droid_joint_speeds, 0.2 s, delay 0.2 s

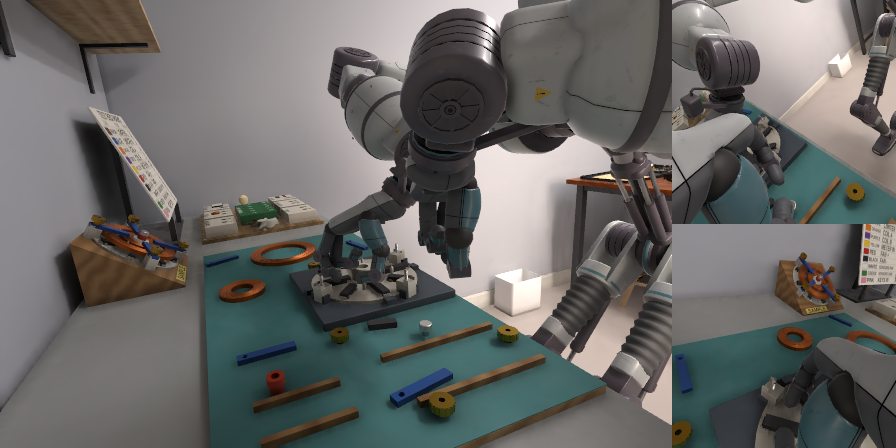R joints 140 17 -117 112 61 -85 156, 725 51 50, 26 23 -94, 65 -76 0, 16, tips 24 32 132, 26 80 135, 9 55 92. L joints 128 59 -95 100 129 -78 -73, 653 242 125, -2 -1 -100, 34 94 -1, 7, tips 24 -39 133, 26 -78 135, 9 -54 93. Torso joints 363. Base. Camera 923 626 313, -30 -92 -25, -94 33 -9

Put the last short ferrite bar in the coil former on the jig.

[0.28, 0.43, -0.01, 0.30, 0.27, -0.10, -0.37, 0.90, -0.001, 0.004, 0.007, 0.000, 0.000, 0.000, 0.000, 0.000, 0.000, -0.13, -0.73, -0.03, -1.04, 0.39, -0.44, 0.03, 0.94, 0.000, 0.000, 0.000, 0.000, 0.000, 0.000, 0.000, 0.000, 0.000, -0.008, 0.000, 0.000, 0.00]
